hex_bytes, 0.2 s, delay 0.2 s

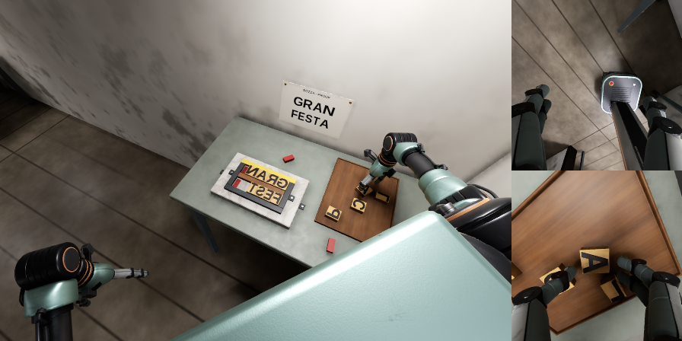R 451 753 474, 0 100 0, 85 0 53, 57, tips 0 -38 145, 12 36 146, -12 36 146. L -382 674 97, 0 100 0, 91 0 40, 126, tips 0 75 145, 12 -74 147, -12 -74 147. Base. Camera 1676, 0 81 58, 100 0 0

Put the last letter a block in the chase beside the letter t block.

80F7F687B8008008008C1800800800800800800800800800800800800800800800000800800800800800800800800800800800800
